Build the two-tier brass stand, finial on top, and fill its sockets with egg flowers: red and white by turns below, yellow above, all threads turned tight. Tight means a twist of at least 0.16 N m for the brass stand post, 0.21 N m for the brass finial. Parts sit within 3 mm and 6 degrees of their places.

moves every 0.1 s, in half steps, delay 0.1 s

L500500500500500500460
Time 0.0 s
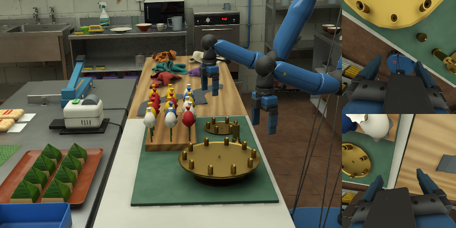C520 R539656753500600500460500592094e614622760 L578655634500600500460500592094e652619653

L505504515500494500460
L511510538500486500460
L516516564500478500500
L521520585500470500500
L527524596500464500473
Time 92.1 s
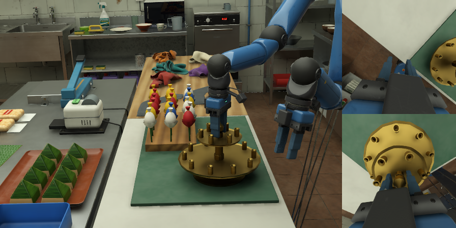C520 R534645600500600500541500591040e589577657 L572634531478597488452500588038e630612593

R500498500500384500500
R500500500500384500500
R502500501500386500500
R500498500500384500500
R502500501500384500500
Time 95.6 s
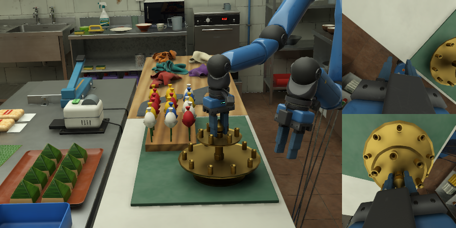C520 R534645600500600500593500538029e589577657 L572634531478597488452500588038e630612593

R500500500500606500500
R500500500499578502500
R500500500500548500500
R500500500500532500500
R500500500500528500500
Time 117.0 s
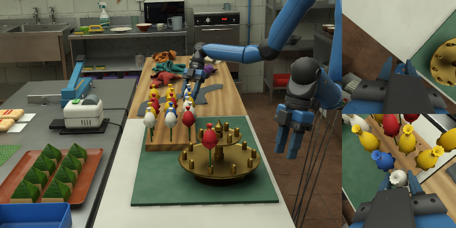C520 R513656736470582450414500551047e601602729 L572634531478597488452500588038e630612593

R503444499502502501500
R503416499501502503500
R505400498
R505392493499500502500
R501392485499500504500
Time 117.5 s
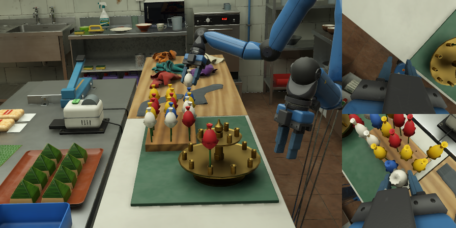C520 R513636736468582452415498552047e602603728 L572634531478597488452500588038e630612593

R496396471
R491402456499500502500
R486414437
R483428421499500502500
R479448409
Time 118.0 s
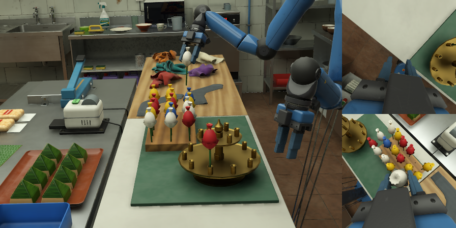C520 R511610724466581452415496553047e597601727 L572634531478597488452500588038e630612593

R478466402
R475484396
R474496394
R475502396
R477506397497500501500
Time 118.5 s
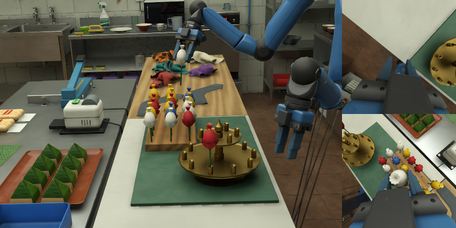C520 R505604696466581452415496553047e592599717 L572634531478597488452500588038e630612593

R481508394
R484510395498500499500
R487512394
R490514393
R492514392498500499500
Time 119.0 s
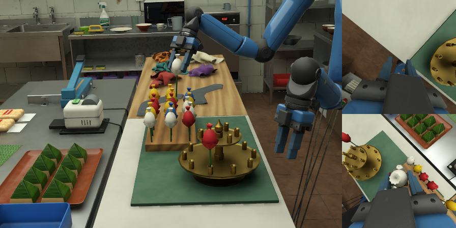C520 R500607667467581451415497553047e590598705 L572634531478597488452500588038e630612593

R496514393
R500516395499498497500
R502518394
R504520394
R510522397498500499500
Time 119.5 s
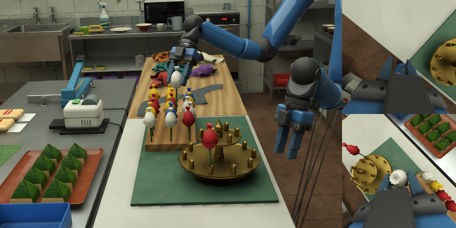C520 R499612637469581450415499552047e588595692 L572634531478597488452500588038e630612593

R512522395499500497500
R514522396
R518524398499500497500
R520524398499500497500
R520524398499500497500
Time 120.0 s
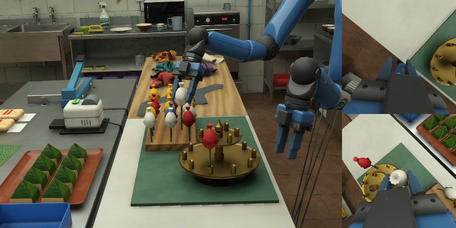C520 R503619608471581450415502552047e587590679 L572634531478597488452500588038e630612593

R522526399
R521528407499500497500
R517528423499498497500
R510532452501498498500
R503534482503500497500
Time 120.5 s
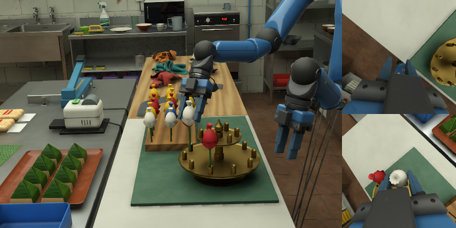C520 R509627583473582449414504551047e586581665 L572634531478597488452500588038e630612593

R501524498
R499508502
hold
R499498502
hold
R500500500
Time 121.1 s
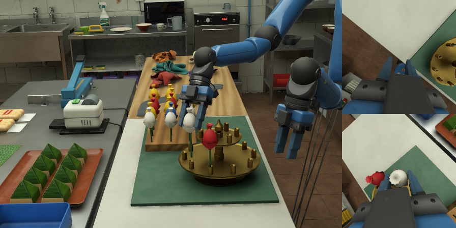C520 R509631582474583450414504551047e585578663 L572634531478597488452500588038e630612593

hold
R500504500497500501500
R499510502497500503500
R501516503497500503500
R502520501
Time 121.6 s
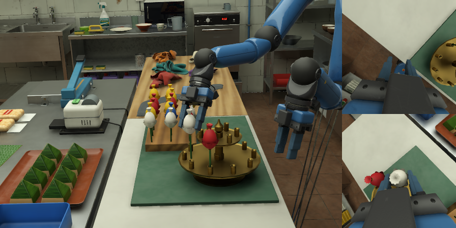C520 R509632582473582449414504551047e585578663 L572634531478597488452500588038e630612593

R500528500
R500530500
R500526500
R500518500
R500508500
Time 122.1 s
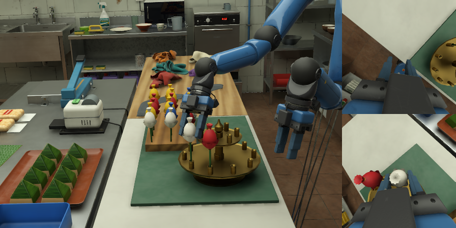C520 R509640582473582449414504551047e585578663 L572634531478597488452500588038e630612593

hold
hold
R502500501500500500510
R502500501500500500507
hold
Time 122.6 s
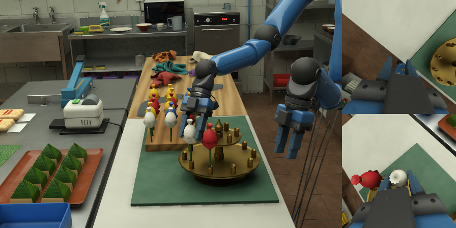C520 R509641582473581449414504551047e585578663 L572634531478597488452500588038e630612593

hold
hold
hold
R499486502
R499462504
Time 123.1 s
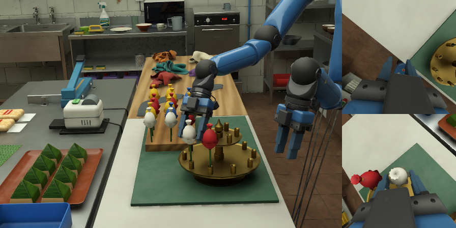C520 R509640582473581449414504551054e585578663 L572634531478597488452500588038e630612593

R502440518502498501500
R506426541503496499500
R508438567503492497500
R508466591503488497500
R509496604505486498500
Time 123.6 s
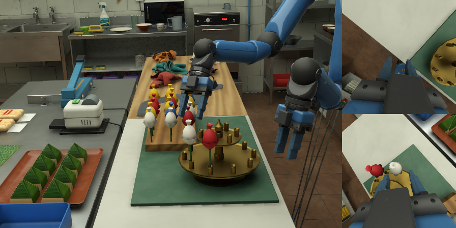C520 R510625593476583449412503548054e587585669 L572634531478597488452500588038e630612593

R510512609505486498500
R508520608505488498500
R509522606505488498500
R509522606507486498500
R505524609507484498500
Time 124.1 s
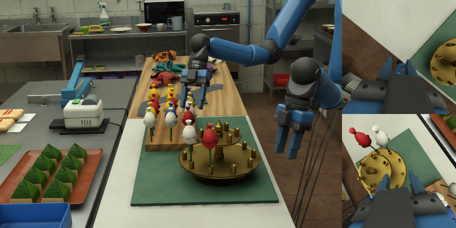C520 R512628622483585451407503537054e592595685 L572634531478597488452500588038e630612593

R503524608507484498500
R502522608507486498500
R501520610507484498500
R499520609509484499500
R498520600508484501500
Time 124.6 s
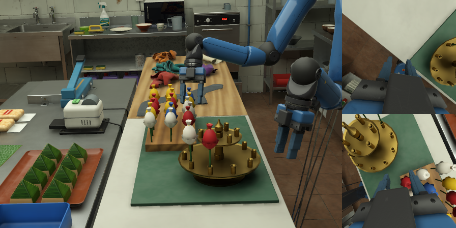C520 R513635655491589455402501521054e594600699 L572634531478597488452500588038e630612593

R498518589506486500500
R498514572504490500500
R497508548504492500500
R499504525
hold
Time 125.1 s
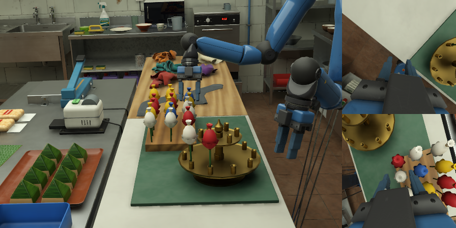C520 R512638672495590457401500512054e593600704 L572634531478597488452500588038e630612593

hold
hold
hold
R500522500
R499544502
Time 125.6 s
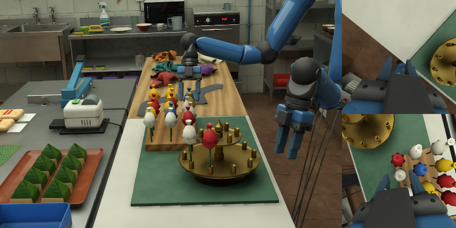C520 R512638672495591458401500512054e593600705 L572634531478597488452500588038e630612593

R502560501
R500562500
R500554500
R500540500499500502488
R502524501
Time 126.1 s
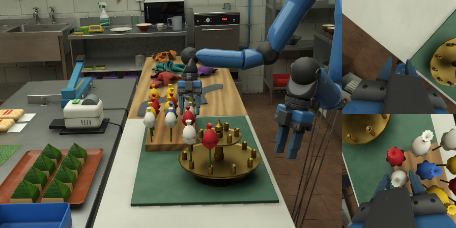C520 R512654672495590458401500512054e594601705 L572634531478597488452500588038e630612593

R502510501
hold
hold
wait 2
R500500500500500500494
hold
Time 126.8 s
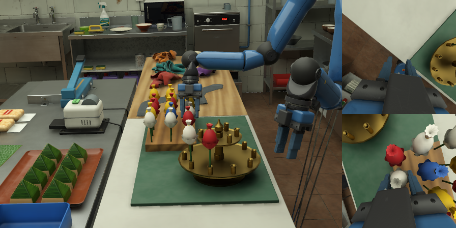C520 R512656672495590458401500512047e595601705 L572634531478597488452500588038e630612593

hold
R500474500
R503446499
R504420495
R508404490
R517398479
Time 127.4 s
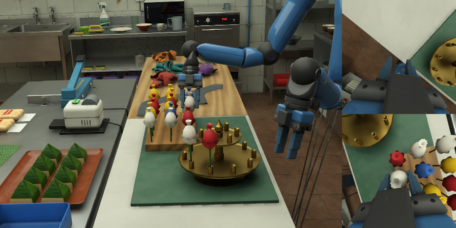C520 R513643671494590458401499513046e595601705 L572634531478597488452500588038e630612593

R527404463
R538418446
R545434432498498499500
R552452421
R556464415498498499500
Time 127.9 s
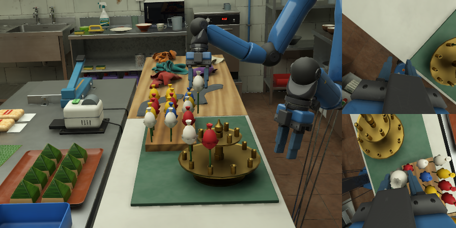C520 R522621658494590457401499512046e596601700 L572634531478597488452500588038e630612593

R555470412
R550472410497498501500
R545476406
R539480404498496499500
R534482401
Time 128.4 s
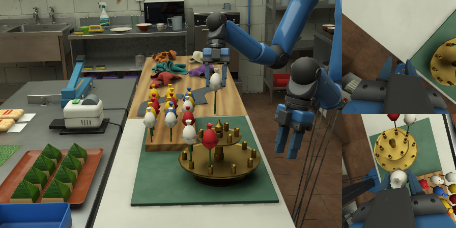C520 R536613633494590457401499511046e600602691 L572634531478597488452500588038e630612593

R528482399498496499500
R522486397
R519488396498496499500
R512490395498496499500
R506494395498496499500
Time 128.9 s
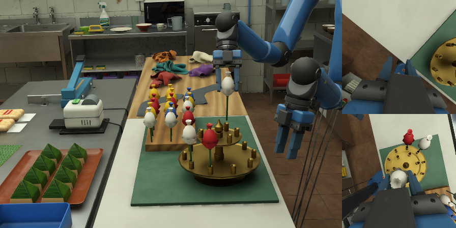C520 R543610604497590456400500507046e599596677 L572634531478597488452500588038e630612593

R501500396499496497500
R498508399499496497500
R495530406500496500500
R497552418500496500500
R498570444
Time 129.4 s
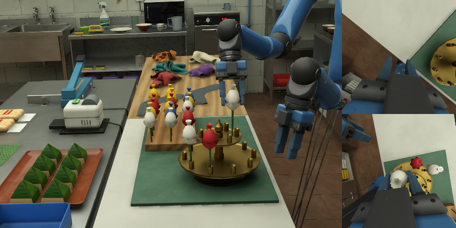C520 R543614577501590456400502503046e594584661 L572634531478597488452500588038e630612593

R498578471500498500500
R497568490
R498546499
R499526502
R499510502
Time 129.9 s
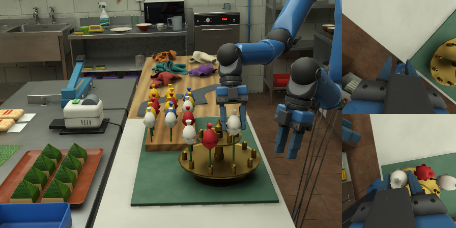C520 R543631570502590456400503501046e594580657 L572634531478597488452500588038e630612593

hold
R499500502
hold
hold
R500504500498500499500
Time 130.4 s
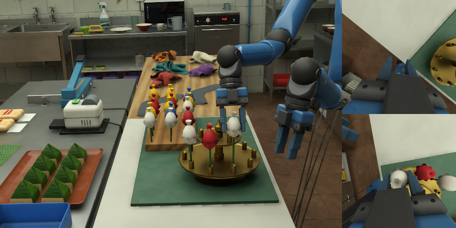C520 R542632570501590456400502502046e594580657 L572634531478597488452500588038e630612593

R502508501
R502516501497500501500
R500522500
R500528500
R500530500
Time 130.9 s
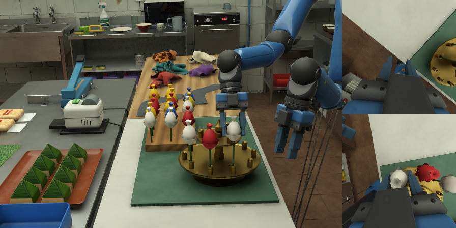C520 R543636570501589455400502501046e594581657 L572634531478597488452500588038e630612593

R502526501
R502518501
R499508502
hold
hold
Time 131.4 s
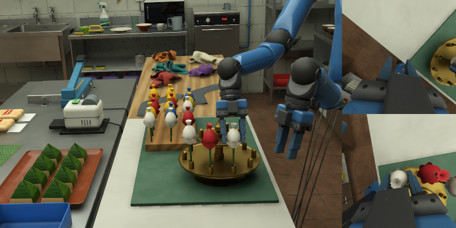C520 R543641570501589455400502501046e594581657 L572634531478597488452500588038e630612593

hold
R500500500500500500510
R500500500500500500507
hold
hold
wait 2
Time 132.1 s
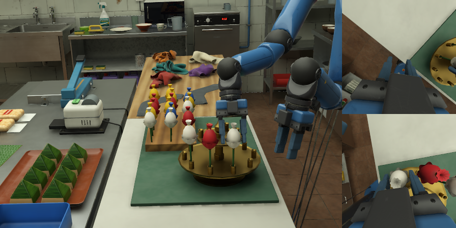C520 R542641571501589455400502501053e594581657 L572634531478597488452500588038e630612593

R501486503
R500460504
R492444521
R484440547
R475458572
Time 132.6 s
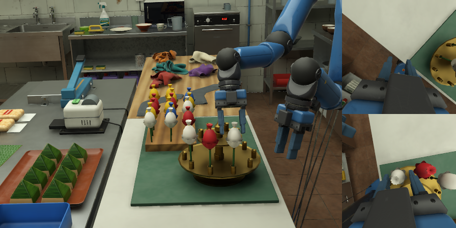C520 R541632574501589455400502502053e594583659 L572634531478597488452500588038e630612593

R467486590
R465506602
R464514604
R463516602
R464514600
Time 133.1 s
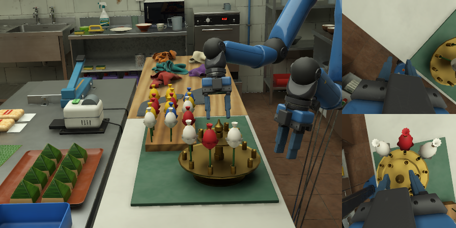C520 R532630600501589455400502502053e594592673 L572634531478597488452500588038e630612593

R466514600502500501500
R465514602
R463514602
R461514601502500501500
R463514602504500501500
